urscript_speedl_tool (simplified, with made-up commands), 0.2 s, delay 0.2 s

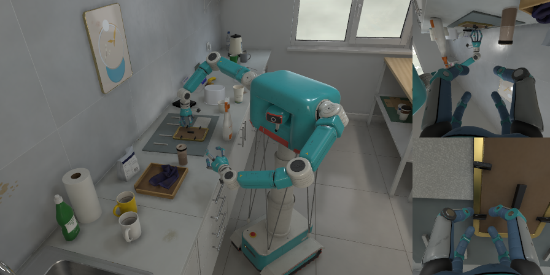R -176 956 1724, 0 100 0, -82 0 -57, 39, tips 0 -26 123, 26 0 123, 0 26 123, -26 0 123. L -10 837 1191, -37 0 93, -66 71 -26, 60, tips 0 37 123, 37 0 123, 0 -37 123, -37 0 123. Base. Camera 1852, -3 53 85, 100 5 0

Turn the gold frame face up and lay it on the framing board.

right: speedl(in_tool([0.143, 0.034, -0.021, 0.00, -0.01, 0.07]), a=5)
right: rq_move(178)
right: set_thumb([0.000, 0.000, 0.000])
right: set_index([0.000, 0.000, 0.000])
right: set_middle([0.000, 0.000, 0.000])
right: set_ring([0.000, 0.000, 0.000])
left: speedl(in_tool([0.000, 0.000, 0.000, 0.00, 0.00, 0.00]), a=5)
left: rq_move(133)
left: set_thumb([0.000, 0.000, 0.000])
left: set_index([0.000, 0.000, 0.000])
left: set_middle([0.000, 0.000, 0.000])
left: set_ring([0.000, 0.000, 0.000])
set_base([0.000, 0.000, 0.00])
